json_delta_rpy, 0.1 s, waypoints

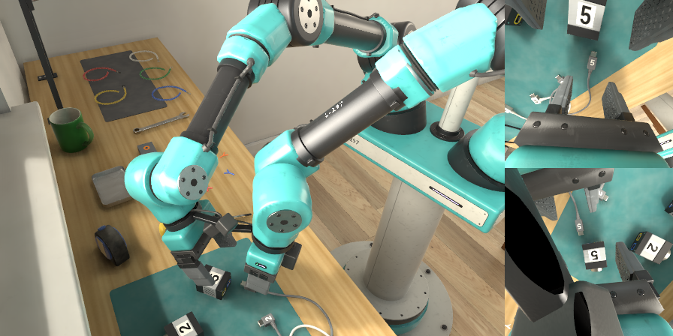R 733 -15 880, -24 44 -86, 88 48 0, 80. L 677 58 872, 6 -10 -99, -87 -49 0, 50. Camera 968 379 1493, -48 -58 -66, -78 63 0

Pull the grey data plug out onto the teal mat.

{"right": {"position": {"x": -7.0, "y": -7.1, "z": 37.2}, "rotation": {"roll": 0.3, "pitch": 0.3, "yaw": 0.0}, "grip": 1.00}, "left": {"position": {"x": -6.4, "y": 18.3, "z": 36.0}, "rotation": {"roll": -0.1, "pitch": 0.1, "yaw": 0.1}, "grip": 0.99}}
